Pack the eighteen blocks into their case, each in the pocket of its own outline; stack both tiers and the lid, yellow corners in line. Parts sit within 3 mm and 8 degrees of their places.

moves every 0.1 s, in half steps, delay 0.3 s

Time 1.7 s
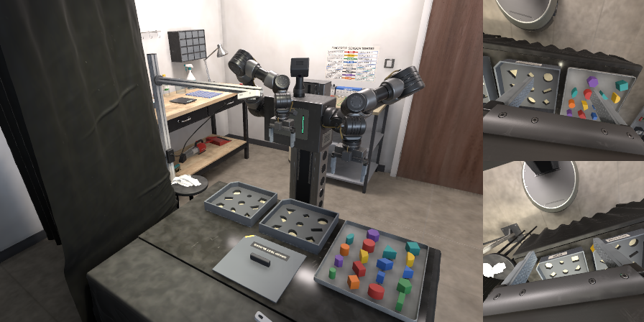C526 R543640590500600500578500437110e496546629 L601647513500600500578500437110e656559538

hold
B495500500
B482500500
B466500500
B453500500
B447500500
B448500500
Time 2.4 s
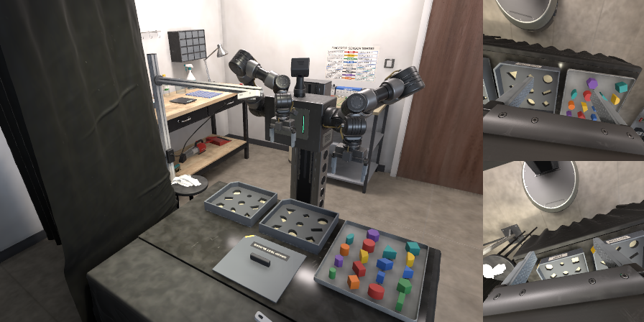C526 R545641593500600500578500437110e498546631 L603648516500600501578500437110e657559541

B457500500
B472500500
hold
hold
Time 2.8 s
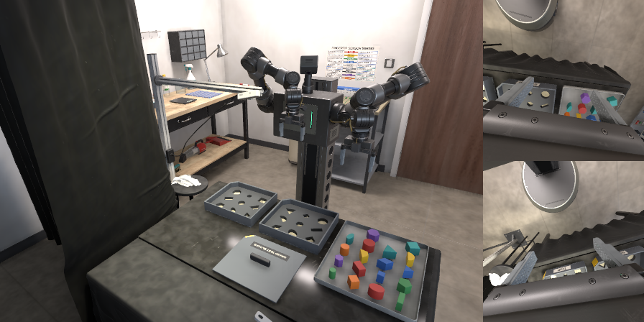C526 R560640611500600499578500437110e511546647 L617646534500600500578500437110e670559556

hold
hold
hold
hold
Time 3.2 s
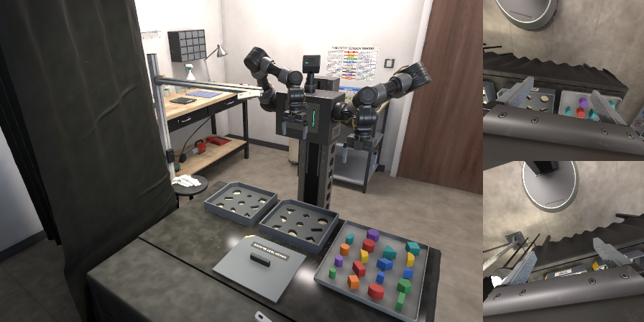C526 R562640614500600500578500437110e516546652 L620647537500600500578500437110e675559562

hold
hold
hold
R500492502e500494500 L500492502e500494500
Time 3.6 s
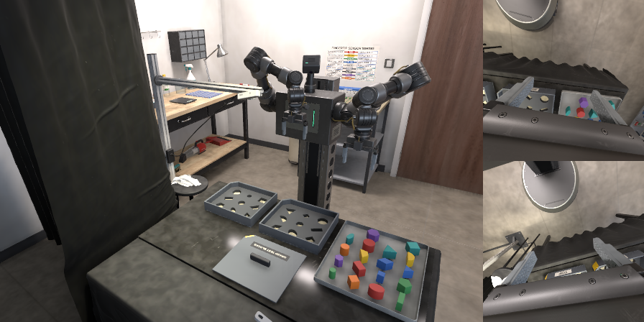C526 R563640614500600500578500437110e515546652 L620647537500600500578500437110e675559562

R500482502e500484500 L500482502e500484500
R500472500e500472500 L500472500e500472500
R500464500e500464498 L500464500e500462500
R500456500e500456500 L500454500e500456500
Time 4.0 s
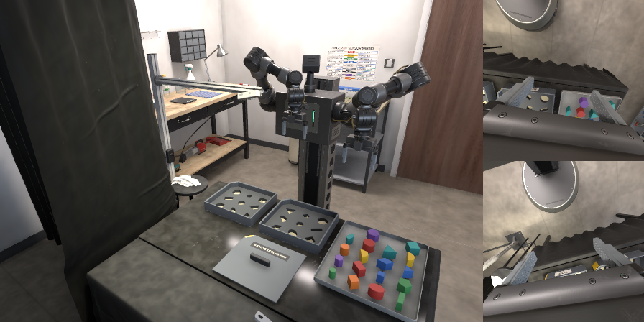C526 R562639614500600500578500437110e515546652 L620646537500600500578500437110e675559562

R500446500e500450504 L500446500e500450502
R500444502e501450506 L500444502e500450504
R500448500e500452504 L500448502e500452502
R500452500e500454502 L500450500e500452502
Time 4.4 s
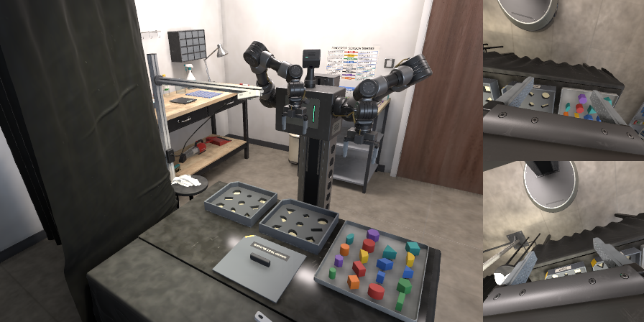C526 R562632614500600500578500437110e515539652 L620638537500600500578500437110e675552562

R500456500e500454500 L500456498e500454500
R500456500e500456500 L500456500e500456500
R500458500e500456498 L500458502e500458498
R500454500e500454500 L500454500e500454500
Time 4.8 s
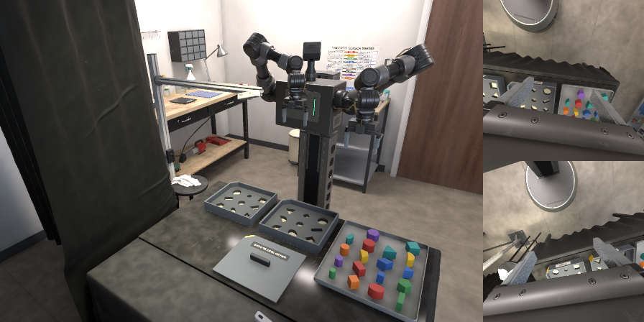C526 R562621614500600500578500437110e516529653 L620628537500600500578500437110e675542563

R500454502e500454500 L500454500e498454500
R498454500e500454500 L500454500e500454500
R498454500e500454500 L498454500e500454500
R500454500e500454500 L498454500e500454500
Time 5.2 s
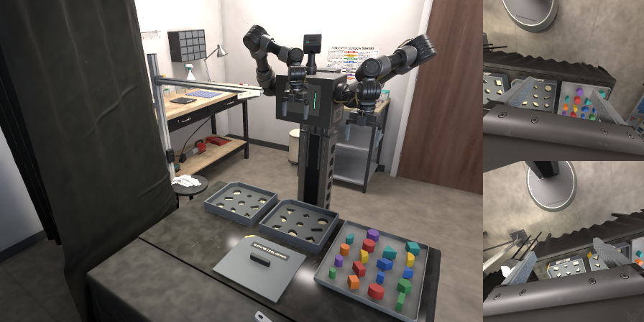C526 R562612614500600500578500437110e516520653 L620619537500600500578500437110e675534563

R500456502e500456500 L500456500e500456500
R500456502e500456500 L500456502e500456500
R500456500e500456500 L500456502e500456500
R500456500e500456500 L500456500e500456500
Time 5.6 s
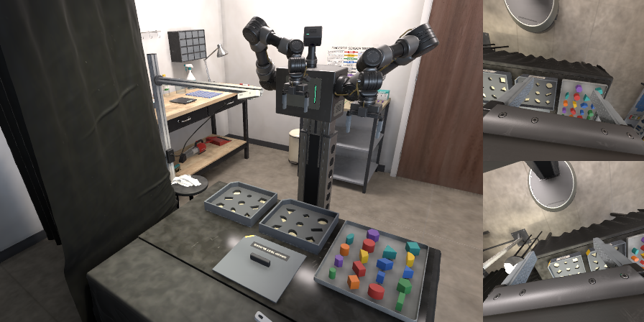C526 R562603614500600500578500437110e516511653 L620610537500600500578500437110e675524563

R500458500e500456498 L500458500e500458498
R500454500e500454500 L500454500e500454500
R500456500e500456498 L500456500e500456500
R500454500e500456500 L500454500e500456500
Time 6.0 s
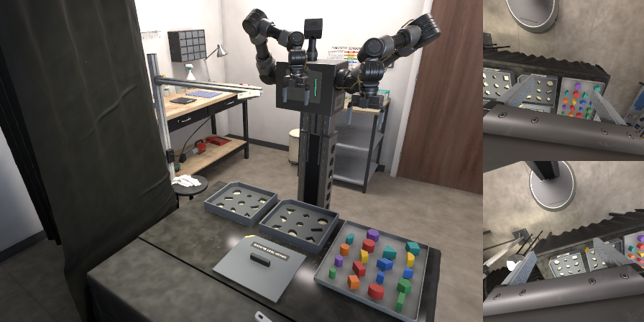C526 R562594614500600500578500437110e516502653 L620601537500600500578500437110e675516563

R500456502e500456500 L500456502e500456500
R500460502e500458498 L500460502e500458498
R500470500e499462492 L500470500e499462494
R498482500e499476494 L500480500e499476494
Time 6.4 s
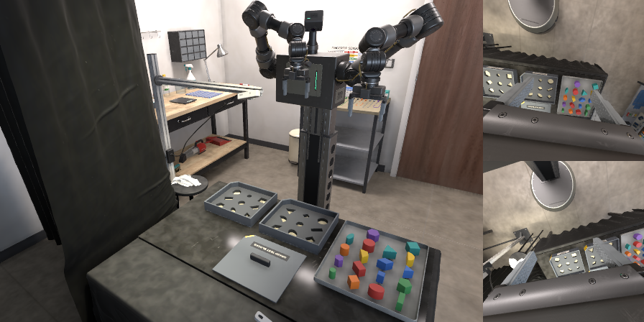C526 R562585614500600500578500437110e516493653 L620592537500600500578500437110e675507562

hold
R500498500
hold
hold
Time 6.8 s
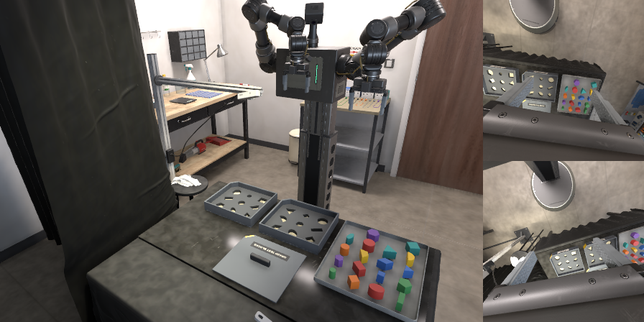C526 R562580614500600500578500437110e516486652 L620587537500600500578500437110e675499562

hold
hold
R492472501493504507500
R484442500485508514500
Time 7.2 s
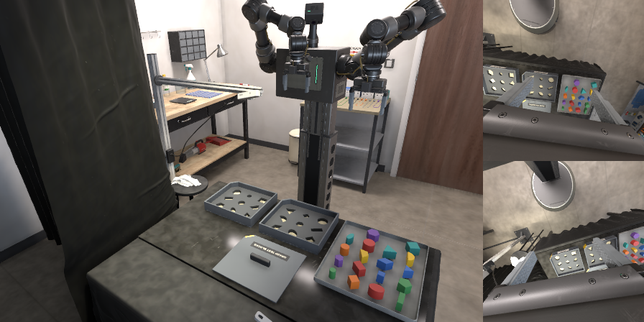C526 R562580614500600500578500437110e516486652 L620587537500600500578500437110e675499562

R466418505478514518500
R449412513476516522500 L500498504
R430418519474516525500
R413426519474516525500
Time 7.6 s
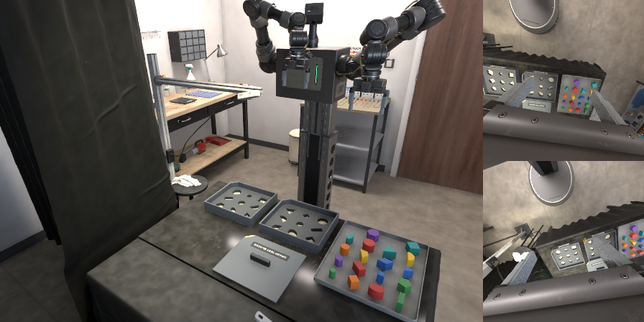C526 R560573613494600494575500434110e517482656 L620587536500600500578500437110e675499562

R401440520477516526500e483472570
R398448522477516528500e482480560
R396456524479516528500e486484558
R392460527479518528500e490484561
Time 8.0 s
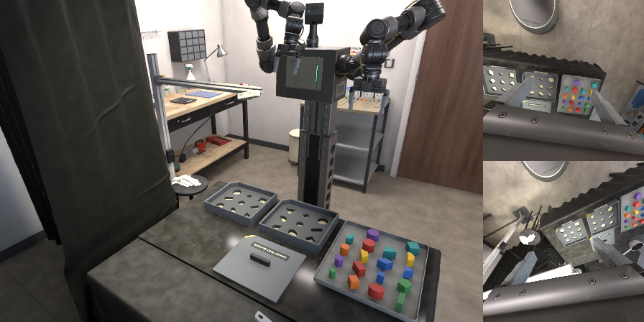C526 R546557617477595478567499426110e519472673 L620587537500600500578500437110e675499562

R392466529479518530500
R391470531479516532500e501486552
R388474529481516532500e505488546
R388476529481516530500e500492536
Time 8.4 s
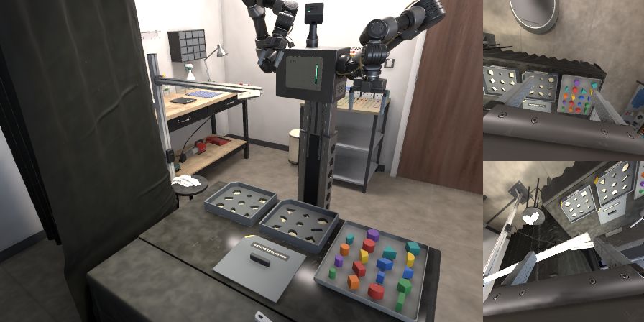C526 R525549622457584468559500419110e515468686 L620587537500600500578500437110e675499562

R389478531483518532500e498496524
R389480531483518532500e506496520
R391482531485518530500e518494516
R391484533484518526500e505496510
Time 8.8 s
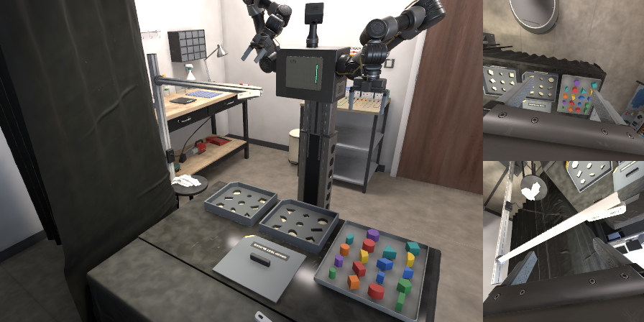C526 R503543628437568464549500413110e514466695 L620587537500600500578500437110e675499562

R393488537483522516500e473506509
R391494537480528502500e441516516
R389498535479530494500e442518528
R389498535479530494500e453514531
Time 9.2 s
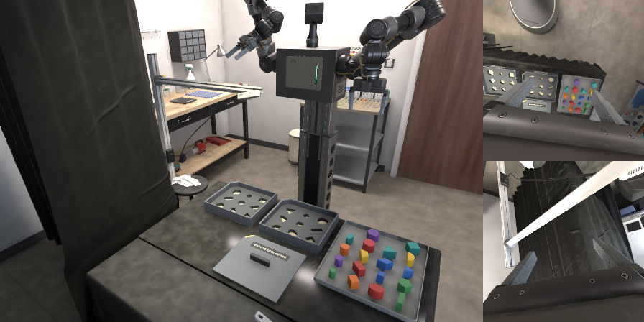C526 R481540635421551466538498408110e515466699 L620587537500600500578500437110e675499562

R393498537479530494500e449518529
R397498536479528494500e438524528
R397500536480530496500e434530527
R395502535480530496500e436534524
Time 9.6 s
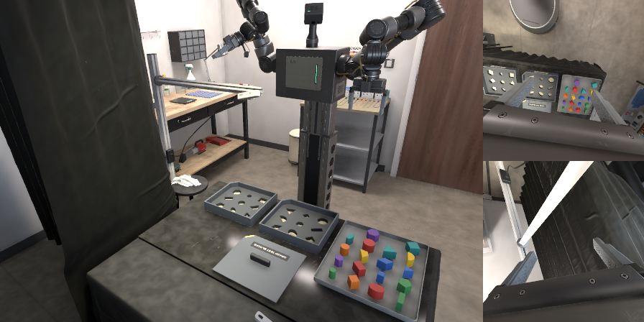C526 R460539642417550475519484403110e505469704 L619587537500600500578500437110e675499562

R393502535478530496500e440536524
R395502535480528498500e444534522
R413502531482524500500e455528517
R438502522486518499500
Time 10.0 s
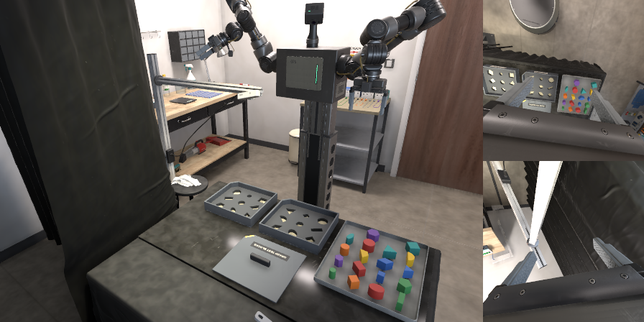C526 R440539649415550485499470405110e492474710 L620587537500600500578500437110e675499562

R467502511
R488500503
hold
hold
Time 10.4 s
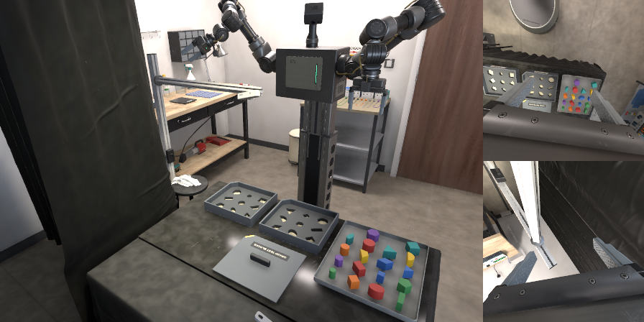C526 R424539655414550492484459410110e483480714 L620587537500600500578500437110e675499562

hold
hold
L504500498
L512500495498502500500
L523502490e517502508
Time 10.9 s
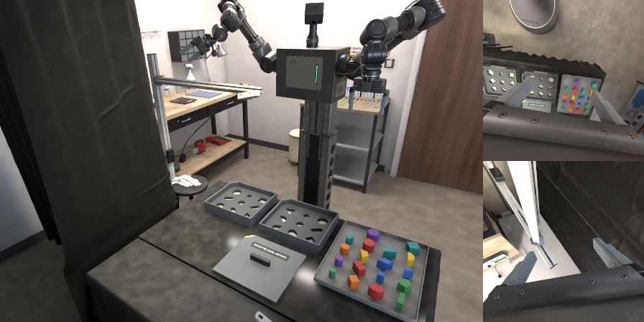C526 R423539655414550493484459410110e482481714 L620587537500600500578500437110e675499562

L533504485496504502500e525502514
L540504482494506503500e532504517
L548506481494508503500e538506518
L556510480494508501500e542510520
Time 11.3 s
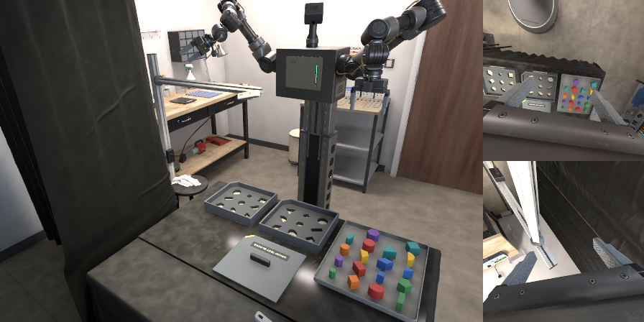C526 R423540655414550493484459410110e482481714 L622587536500600499577500436110e676500562

L564514480494508501500e548514521
L570520481492510501500e553520525
L577526482492514503500e559524528
L579534486494516503500e559530526
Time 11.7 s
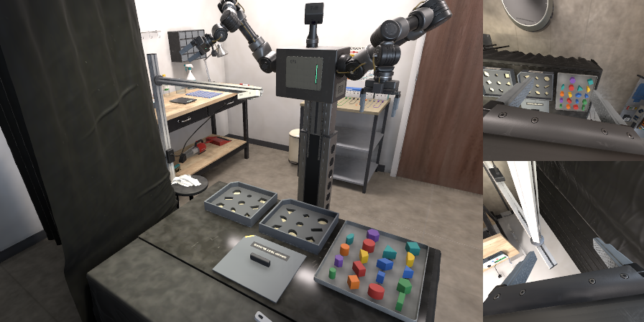C526 R423539655414550493484459410110e482481714 L631588532498600496574499433110e684501566

L578542492496518500500e559536524
L576552496496520500500e559544524
L571560503496524500500
L565566508498526500500
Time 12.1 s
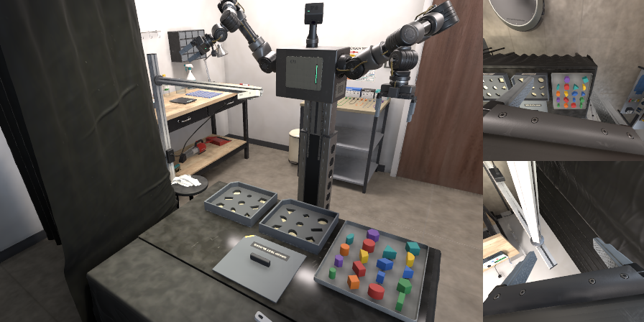C526 R423539655414550493484459410110e482481714 L646593528495600492568497427110e695506571

L558576514498530500500e550562517
R500500500 L548584519500534500500e545570512
L536588522500538500500e539572508
L527590525500540500500e533574505
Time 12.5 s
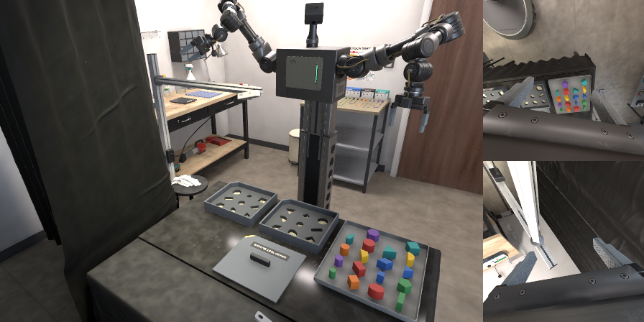C526 R423539655414550493484459410110e482481714 L660605528493599491555496417110e707516576

L513592529500544500500e524572500
L501592532502546500500e517576492
L495590533502548500500e509570489
L487584529500550498500e505568485
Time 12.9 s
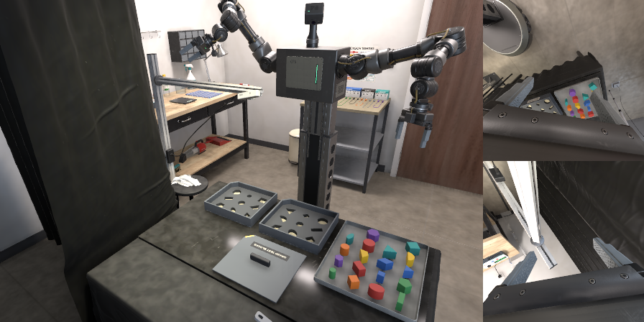C526 R423539655414550492484459410110e482481714 L668622533490599493533496406110e715530578

L483580530500554498500e496564480
L477572528500554498500e492558477
L477568526500554496500e487550473
L476560524498554496500e483544474
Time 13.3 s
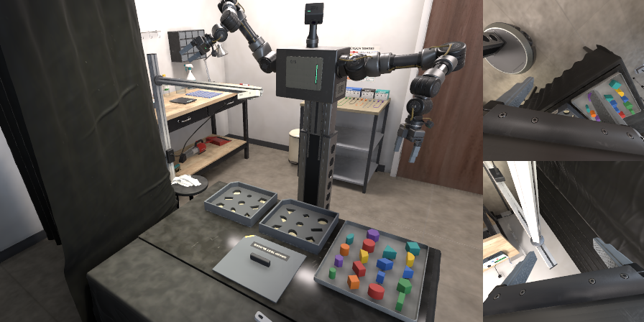C526 R423539655414550493484459410110e482481714 L667640539488599497500497400110e717544576

Re502502502 L478552520498552496500e481538474
L480544518497550494500e477530474
L481536512497546494500e475522474
L487534511497544494500e480518476
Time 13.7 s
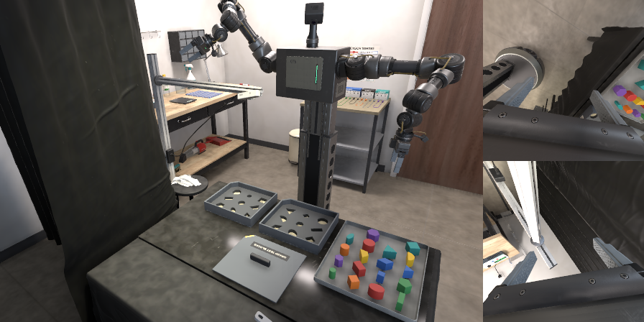C526 R423539655414550493484459410110e482481714 L663654544490600501463497407110e715555571

L491528507497540494500
L492522505497536494500
L494516505497530494500
L496512502498526496500
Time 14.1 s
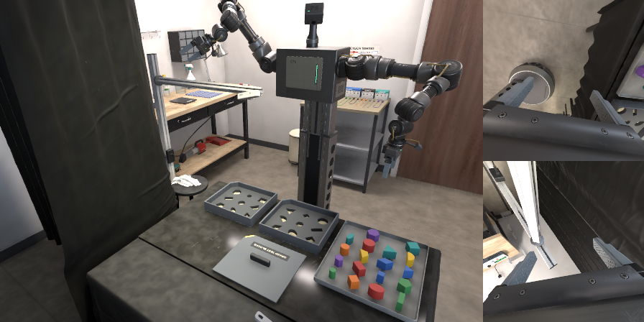C526 R423539655414550493484459410110e482481714 L659662547494600502434498425110e710560565

L496508502498522496500e491504489
L498506500498516496500e491502489
L498504498498510498500
hold
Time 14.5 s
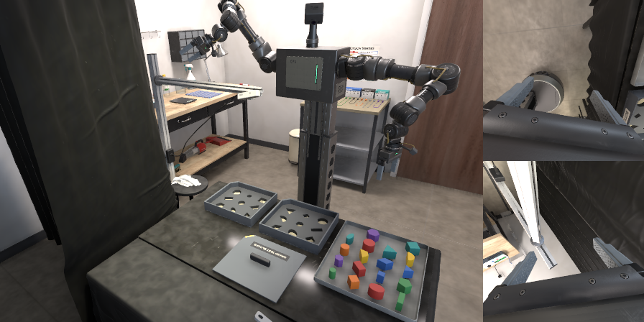C526 R423539655414550493484459410110e482481714 L658666548498600501419499441110e707562562

hold
hold
B500500502
B500500509
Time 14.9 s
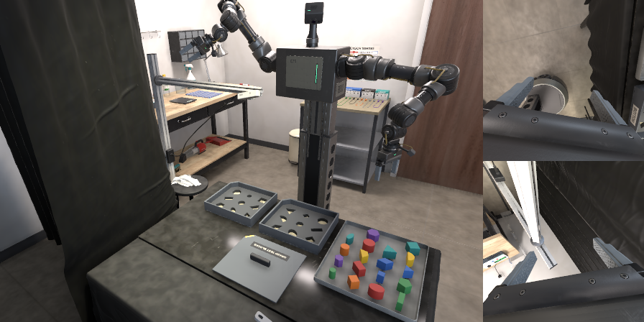C526 R423540655414550493484459410110e482480714 L658667547500600500414500448110e706563561

B500500519
B500500530
R504498496 L504500500 B500500539
B500500548
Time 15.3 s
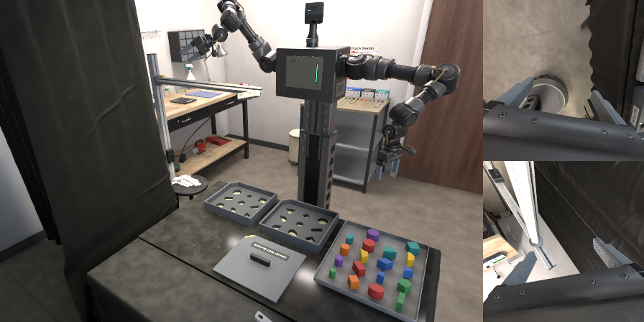C526 R423540652414550491486459410110e482480713 L660667548500600500415500447110e707563562

B500500556
L500500502 B500500564
R500500500 L500500502 B500500571
B500500576
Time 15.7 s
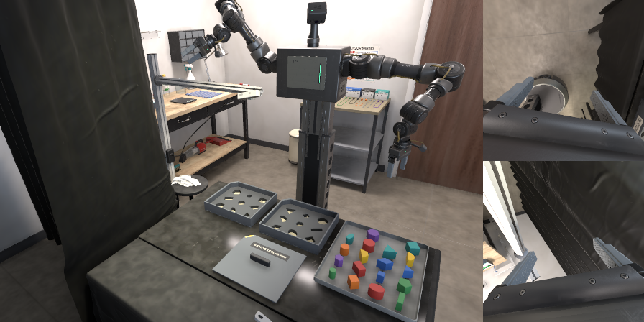C526 R429539631415550481496459409110e479480700 L676667556500600500422500437110e720562574

R502500498 B500500579
L502500502 B500500582
B500500586
B500500585
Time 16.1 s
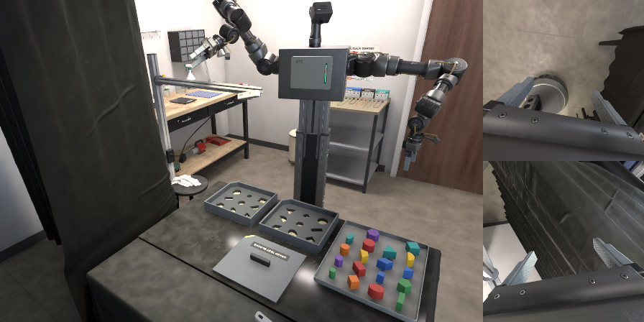C526 R443539597421550464515459410110e479480675 L700667575500600500437500422110e739562600

B500500585
B500500583
B500500579
B500500574
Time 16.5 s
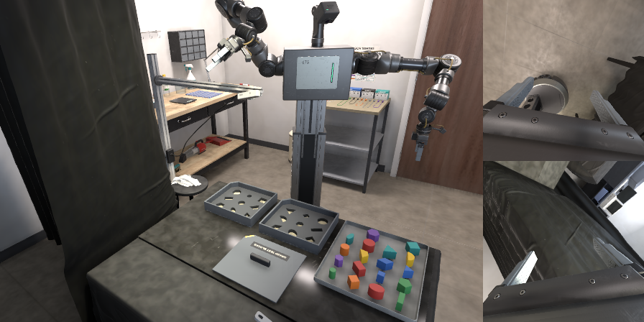C526 R469539561432550446536459416110e484480646 L723667602500600500458500409110e755562636

B500500569
B500500563
R498500502 B500500555
L500500498 B500500546
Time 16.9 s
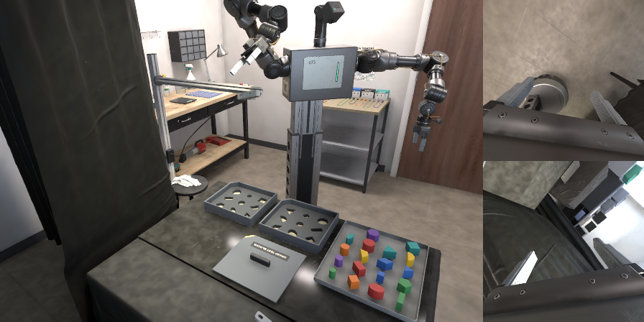C526 R499539535446550432554459426110e496480621 L738667632500600500479500402110e761562672

R496500500 B500500538
R496500500 B500500528
R496500500 L498498498 B500500517
R494500501 L498498496
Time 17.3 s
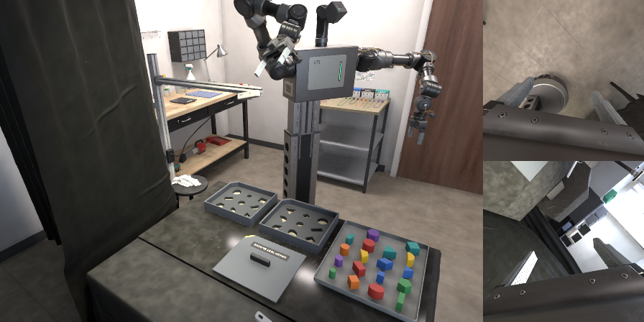C526 R523539521457550425565459436110e507480605 L745667653500600500494500400110e761562699

B502500497
B506500488
B510500478
R500502496 B514500469
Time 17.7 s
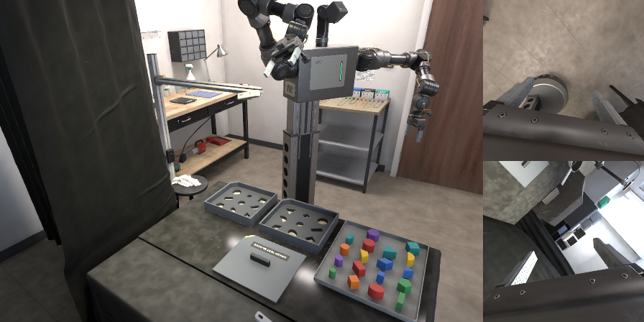C526 R529539518460550423567459438110e511480600 L746667659500600500498500400110e760563708

L500502496 B518500460
R498502498 L500500496 B522499452
R496502498 B526499444
L498498496 B529499439
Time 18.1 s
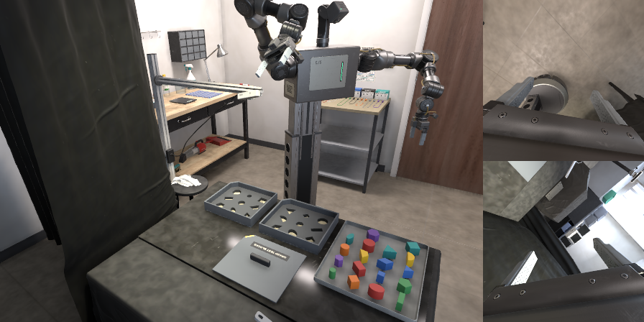C526 R520539519455550426563459434110e508480601 L745667645500600500492500400110e762563695

R496502498500502500500 B532498432
L498500496500502500500 B535498426
B537497422
B538497420
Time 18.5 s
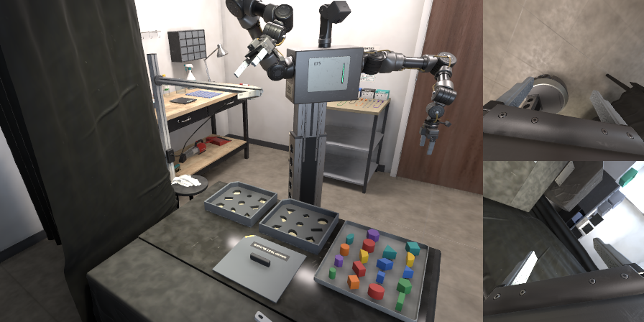C526 R497539524444550434552459425110e499480606 L740667611500600500476500403110e765563661

B539497416
R496500504 B541497416
B542497413
B542497412
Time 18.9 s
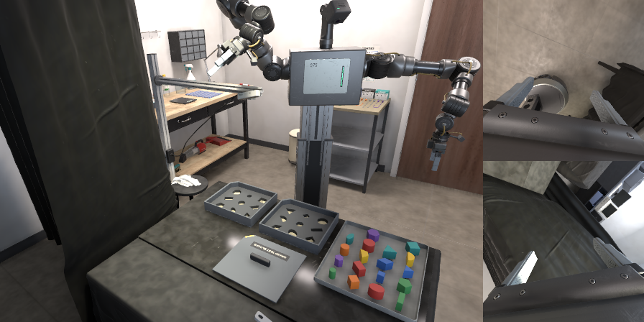C526 R467539536430550449533459415110e488480616 L723667566499600500453500412110e759563610

B540497414
B539497417
B538497419
B536497424
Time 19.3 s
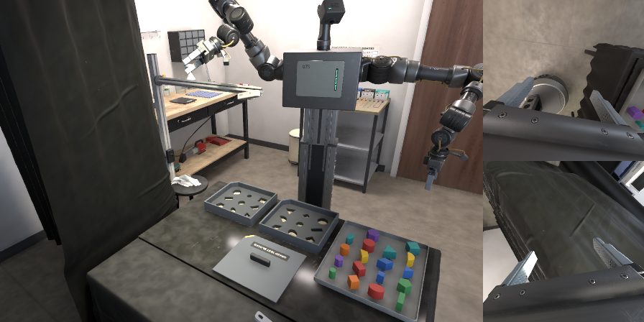C526 R438539557419550468511459409110e478480629 L694667523499600500433500426110e739563557

B534497429
R500500500 B531498436
L502500502 B528498443
R502498500 B525498450
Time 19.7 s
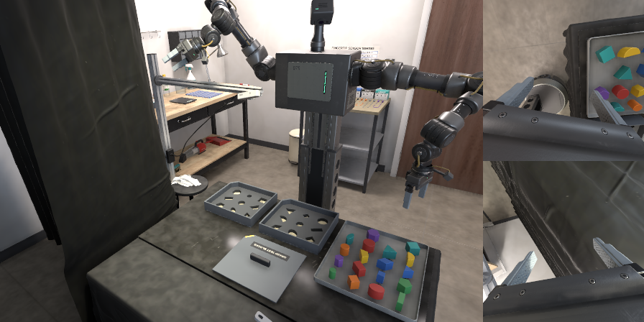C526 R417540583414550487490459409110e472480644 L658667491500600500418500443110e709563512

B521498456
R502498502 B517499465
B513499474
R504498500 L504498502 B509499482
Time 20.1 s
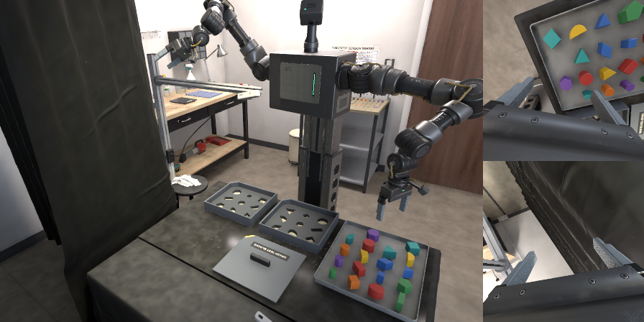C526 R405539603413550502475459412110e470480655 L628667473500600500410500457110e681563484

R504498498500498500500 L506500501 B504499490
R504498498
hold
hold
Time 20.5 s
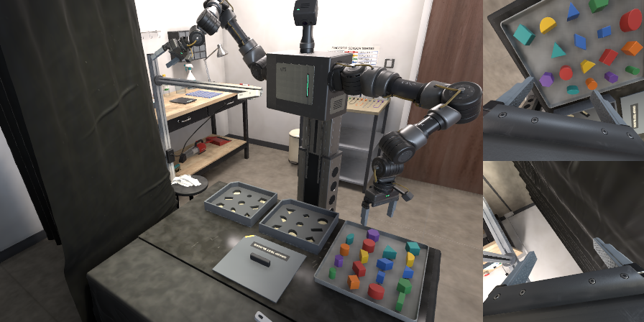C526 R401540612414550508469459414110e469480660 L615667467500600500407500463110e666563473

hold
hold
hold
hold
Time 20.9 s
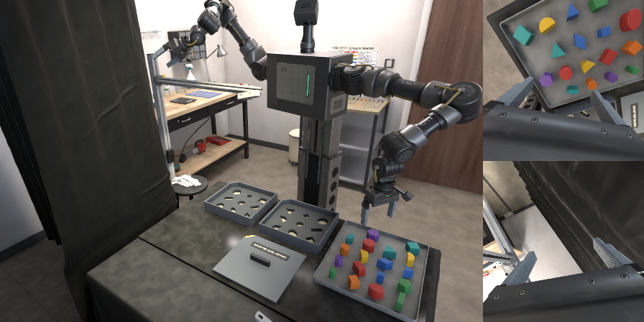C526 R402539612413550507470459414110e469480660 L615667467499600500407500464110e665563473

hold
L498530502500500500460 B500500500
L494562503500502500460
L488584503500502498460
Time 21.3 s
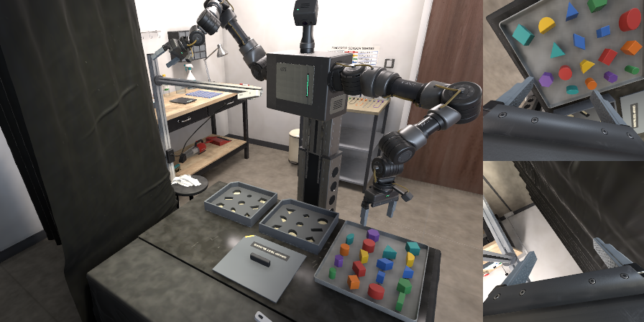C526 R401539612414550507469459414110e469480660 L615667467500600500407500464110e665563473

L484584502500502500460
L486570501
L494550503
L500530502
